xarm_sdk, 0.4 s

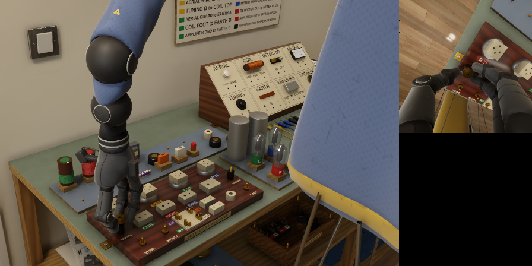R 513 244 69, 0 -2 -100, 46 -89 2, 24, tips 0 -24 177, 15 23 178, -15 23 178. Base. Camera -166 665 670, 65 -62 -44, -68 -73 4
arm.set_servo_cartesian([512.5, 243.7, 68.7, 179.0, 0.3, 27.1])
arm.set_gripper_position(136)
arm.move_thumb(0.0, -23.8, 176.9)
arm.move_index(15.2, 23.4, 178.3)
arm.move_middle(-15.2, 22.7, 177.8)
base.move(0.0, 0.0, 0.0)

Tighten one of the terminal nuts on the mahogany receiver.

arm.set_servo_cartesian([510.7, 242.6, 69.1, 179.6, 0.9, 68.9])
arm.set_gripper_position(131)
arm.move_thumb(0.0, -23.7, 176.9)
arm.move_index(15.2, 21.6, 178.0)
arm.move_middle(-15.2, 22.4, 178.6)
